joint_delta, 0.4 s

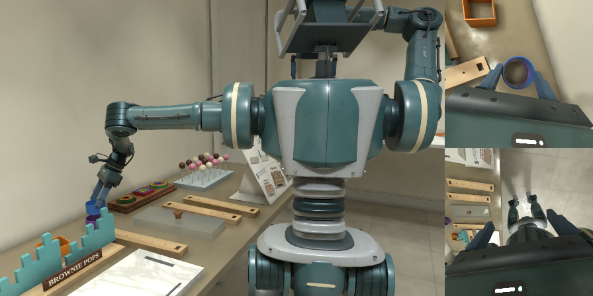R joints 141 15 -90 95 -39 98 -97, 289 2 501, 0 0 -100, 0 -100 0, 110. L joints 86 100 -115 78 -114 76 120, 180 743 97, -35 39 -85, 74 67 0, 66. Torso joints 481. Base. Camera -854 98 527, 96 17 -21, 17 -98 -2

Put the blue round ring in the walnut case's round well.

L479398528476481464428497 B500500500
